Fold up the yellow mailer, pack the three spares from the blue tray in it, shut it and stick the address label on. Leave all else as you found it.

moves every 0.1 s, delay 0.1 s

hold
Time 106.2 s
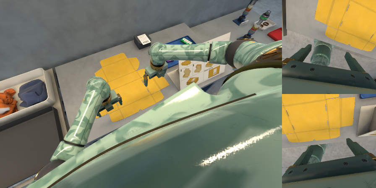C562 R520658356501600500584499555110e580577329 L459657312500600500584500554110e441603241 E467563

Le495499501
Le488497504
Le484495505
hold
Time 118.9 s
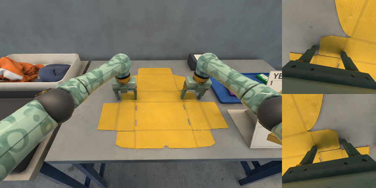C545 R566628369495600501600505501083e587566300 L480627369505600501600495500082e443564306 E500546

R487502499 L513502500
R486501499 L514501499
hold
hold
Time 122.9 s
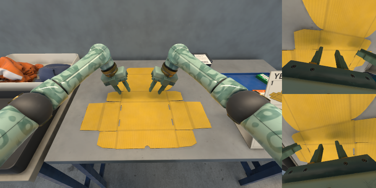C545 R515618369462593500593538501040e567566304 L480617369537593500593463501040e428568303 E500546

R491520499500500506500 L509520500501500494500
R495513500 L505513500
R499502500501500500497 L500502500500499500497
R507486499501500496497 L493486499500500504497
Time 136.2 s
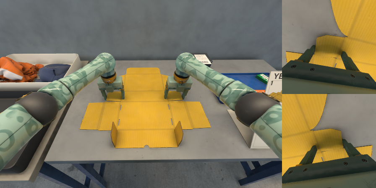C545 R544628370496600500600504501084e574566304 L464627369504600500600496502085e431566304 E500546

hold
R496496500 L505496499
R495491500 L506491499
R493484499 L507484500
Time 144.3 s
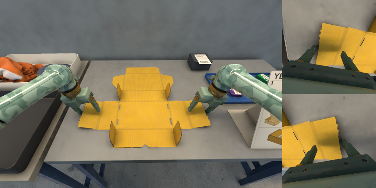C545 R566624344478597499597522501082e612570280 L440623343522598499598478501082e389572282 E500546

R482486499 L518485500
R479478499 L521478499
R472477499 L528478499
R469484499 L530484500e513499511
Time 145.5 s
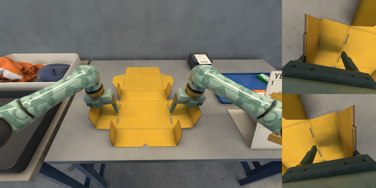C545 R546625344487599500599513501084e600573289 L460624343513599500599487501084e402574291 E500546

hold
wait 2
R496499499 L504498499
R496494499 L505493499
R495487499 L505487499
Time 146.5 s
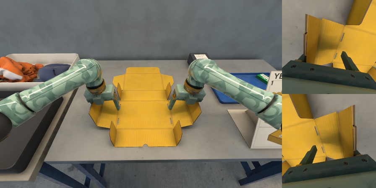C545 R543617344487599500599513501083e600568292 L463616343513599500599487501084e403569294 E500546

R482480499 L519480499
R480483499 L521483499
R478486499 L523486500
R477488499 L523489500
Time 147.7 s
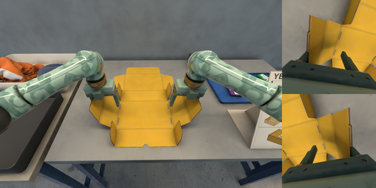C545 R546611344492600500600508501082e600564293 L460610343507600500600493501082e403566296 E500546

R494440488500492498500e503466509 L500443491500506502500
R486448483500485499505e498470509 L503448487500511502503
R477471480501475500500e494486507 L506467484500520502500
R471492479501468502505e489504506 L508485481500528501503
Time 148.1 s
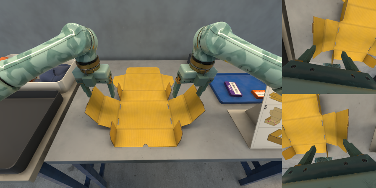C545 R541589338494600501597506522089e601551297 L460589338504600500599496485085e400551299 E500546

R468504477501464503500e485515506 L509498479500532501500
R468506478501464503504e484516506 L508503480501531501500
R468507477501465503500e482516506 L508505480501531500500
R467507477501465503505e479517506 L508505480500532500504
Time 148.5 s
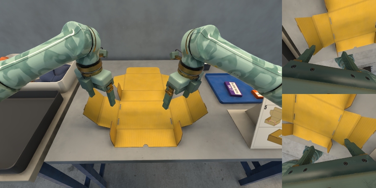C545 R528591328490600498573509568098e595557299 L464589330502600500582498442087e400554298 E500546

R468506478501465503500e478517505 L508505480500531501500
R469507478501465503505e476517505 L508506480500531501500
R468508477502464503500e474518504 L508505480500532501500
R467511478502466503500e472520502 L508505480500532500503e502505499
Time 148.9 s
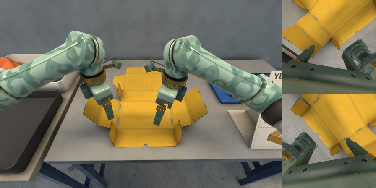C545 R516593321488599494536510593108e588562300 L467591323501600499553499415091e401557298 E500546

R466525482501472502500e468531496 L507508480501531500500
R467542487501480501500e466542488 L507514481501529501500
R468555493500490501500e466550479 L506530485500524501500e504527493
R473556498500497501500e469548474 L504541490500516500500e504536487
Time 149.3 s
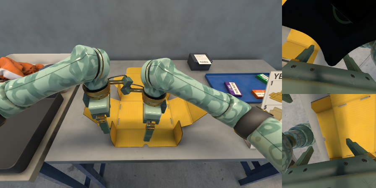C545 R502607314489599491499509600108e575575299 L470596315500600500511500401094e403562297 E500546

R485537499e481530481 L501530495500507500500
R495514499 L500511498
hold
L501499499500500500500
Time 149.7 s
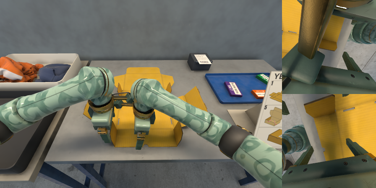C545 R496619313488599491498509600108e566588292 L470606313499600500501500400094e404572293 E500546

R501502501 L501503500
R502511502500501500500 L502522502
R503520504500502500500 L504539504500500499500
R502522503 L503534505
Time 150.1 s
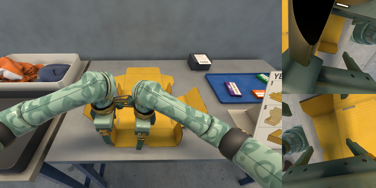C545 R497624314488599491500509600108e566591289 L472614314500600499500499400094e406579290 E500546

R501519501e496514487 L501519505e507520489
R500510500 L500507503e504509495
R500509499499500500503 L500503502
L500498507
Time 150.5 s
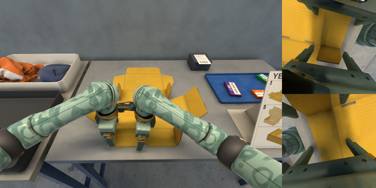C545 R497627315488599494500506600108e565594287 L472620316500600500500500400094e408584288 E500546

L500495511
L500491512
L500488511
R500508499 L500485513
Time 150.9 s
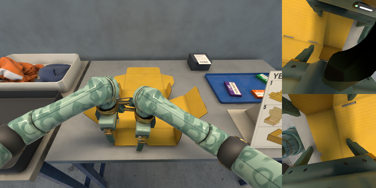C545 R497627315488599495501505600109e565594287 L472617319500600499500499400095e408582290 E500546

L500485516
L500485519
L499486522
L499488524e508494507
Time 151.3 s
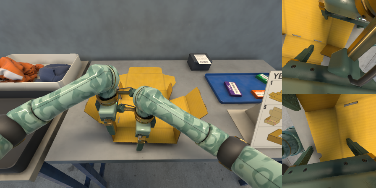C545 R497627316488599496501504600110e565594287 L472610326500600498500498400096e410575295 E500546

L499490526
L499494529
L499498530e508492507
L499502528
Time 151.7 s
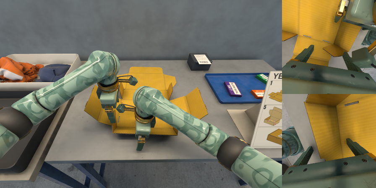C545 R497627316488599496500504600110e565594287 L472607335500600498500498400096e413573297 E500546

L499505526
L499509523
R500506496 L499510518
R500500494496499500500 L499509510
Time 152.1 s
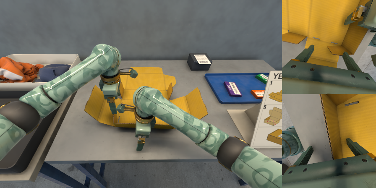C545 R497627316488599496500504600110e565594286 L472607345500600498500498400094e419571300 E500546

R500493492497499500470
R500493500498500500500 L500506500
R500496511500500500460
R500501516501500500469
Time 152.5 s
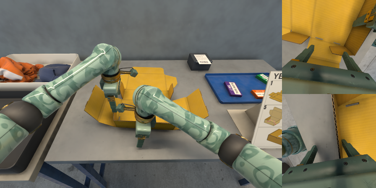C545 R497625316488599495500505600068e565592288 L472608346500600498500498400094e419571300 E500546

R500501516502500500460
R500501515502500500470
R500500513503500500471
R500500510e496503498
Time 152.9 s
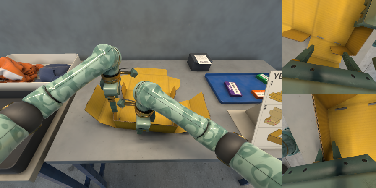C545 R498626322488599497500503600009e564592288 L472608346500600498500498400094e419571300 E500546

R499503505502500500500
R500504502
R500507501
R500509500
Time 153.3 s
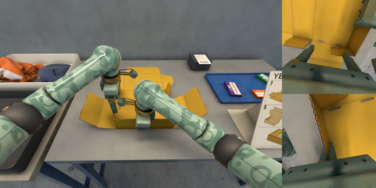C545 R497626324488599501499499600003e563593288 L472609346500600500500500400094e419572300 E500546

R500510501 L500499502
L500489509502500500500
L500480520505500500500
L500485538507500499500
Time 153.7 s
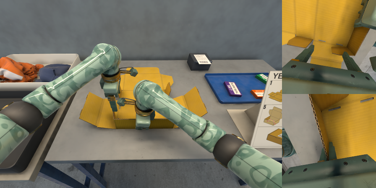C545 R497626324488599501499499600003e562593288 L472605348500600502500502400094e419571301 E500546

L500498552509500499500
L499505558509500500500
L499506556509500501500
L499504536507500501500
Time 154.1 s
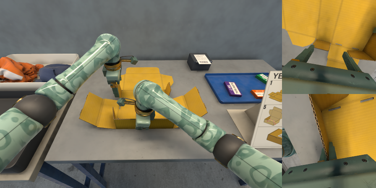C545 R497626324488599501499499600003e562593288 L472604371500599514500514401094e432566305 E500546

L499501515
hold
hold
hold
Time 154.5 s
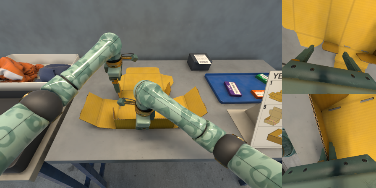C545 R497626324488599501499499600003e562593288 L472604375500598517500517402094e434565305 E500546

hold
L500502502
L500503503
L500502503
hold
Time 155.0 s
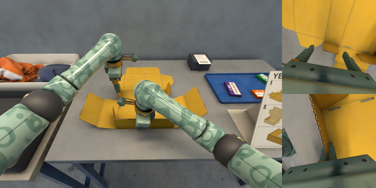C545 R497626324488599501499499600003e562593288 L472605375500598518500518402094e434565305 E500546

hold
hold
L498515501499500499500
L497529501498500499500
L497537500497499500500
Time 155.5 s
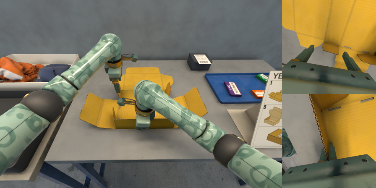C545 R497626324488599501499499600003e562593288 L472606375500598517500517402094e434566305 E500546

L498534500497499500500
L498526498
L499514496
L499504493
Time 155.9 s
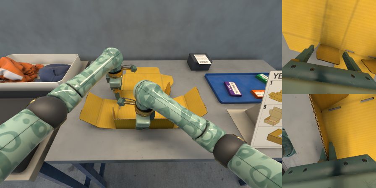C545 R497626324488599501499499600003e562593288 L471620374500599514501514401094e435571303 E500546

L499498491
L499492491
L500489490
L500487488498501500500
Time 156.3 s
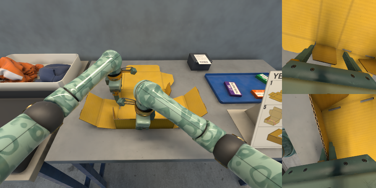C545 R497626324488599501499499600003e563593288 L470618370500599515501515401097e431573302 E500546

L500486485497501500500
L500487483495500500497
L500488480493500500500
L501489478492501500493
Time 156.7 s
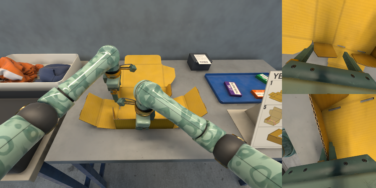C545 R497626324487599501499499600003e563593288 L470611365500599512501512401097e427573301 E500546

L501490476491502500488
L501494475491502500500
L501498476492502500494
R500510500 L500501477494503500500e491502497
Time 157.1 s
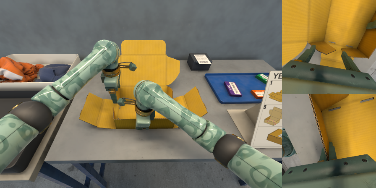C545 R497626324487599501499499600003e563593288 L471607357501600505499505400086e424572302 E500546

L500504479496503500495
L500506481
L500507484498501500500
L500506490
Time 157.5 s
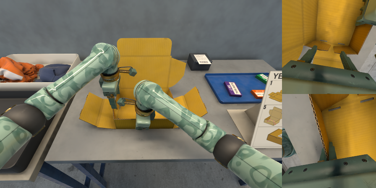C545 R497626324487599501499499600003e563593288 L471607348500600501496501400077e420573300 E500546

L500504496
hold
hold
L500504500
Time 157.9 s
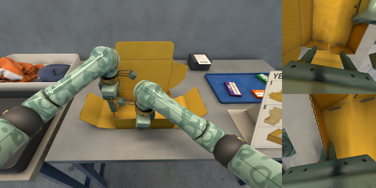C545 R497626324487599501499499600003e563593288 L471608345500600501495501400077e418574299 E500546

L500507500
L500509500
hold
hold
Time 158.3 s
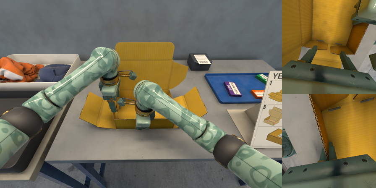C545 R497626325487599501499499600003e563593288 L471609345501600501495501400075e418574299 E500546

hold
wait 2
R499506500499501499523
R498498500
R497469500
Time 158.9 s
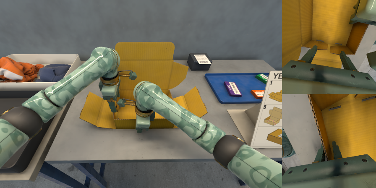C545 R497627324488599501500499600026e563593288 L471608345501600501495501400075e418574299 E500546

R501443500499501500496
R510434503499505500500
R521438506498511500486e527449529
R539453510496520501500e540457516
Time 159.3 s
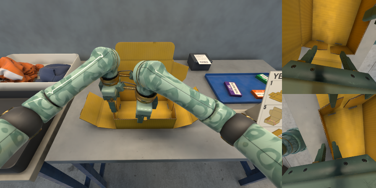C545 R501602325488599501508500600012e569575300 L471609345501600501495501400076e418574299 E500546

R556465514495529501488e552465504
R564473517494534501500e557470495
R564477518494535501500e554473489
R560487518494536501500e547481485
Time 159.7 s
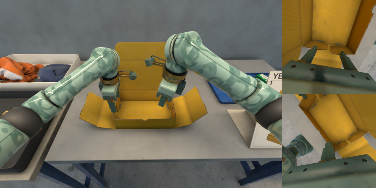C545 R525589331486599500551507586000e591563300 L471609345501600501495501400076e418574299 E500546

R556498518494536502500e540490481
R552505518493536502500e533495480
R550508518493536502500e528497481
R550510518494536501500e524498482
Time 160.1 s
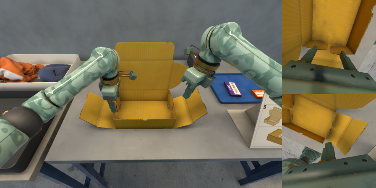C545 R547590338483599499586515548000e606560292 L471609345501600501495501400076e418574299 E500546

R551511518494535501500
R552517515495531502500
R550523512496524501500
R533518508498514500500
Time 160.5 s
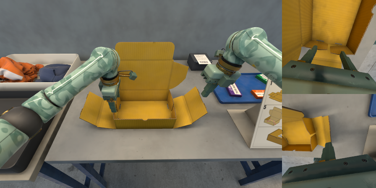C545 R569597344481598500598519504000e614560283 L471609345500600501495501400076e418574299 E500546

hold
hold
hold
hold
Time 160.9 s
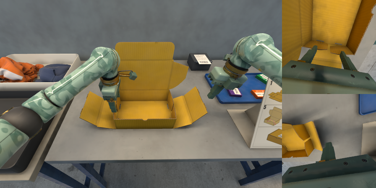C545 R572598344481598501598519500000e615560282 L471609345501600501495501400075e418574299 E500546

hold
R499501502
hold
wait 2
R495523502499500504500
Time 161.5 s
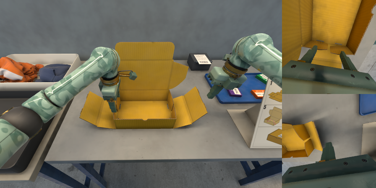C545 R572599345481598501598519500000e615561283 L471609345501600501495501400075e418574299 E500546

R491543503498500506500
R490538502499500506500e492526495
R488518501500500505500
R480505500500500504500
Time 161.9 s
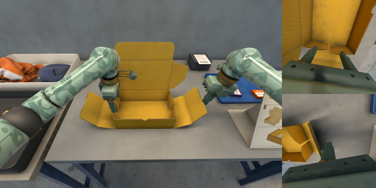C545 R568611345474597499597526500000e612569281 L471608345501600501495501400075e418574299 E500546

R471501501500500504500
R466501501500500509500
R467503501500500514513
R473498501500500517500
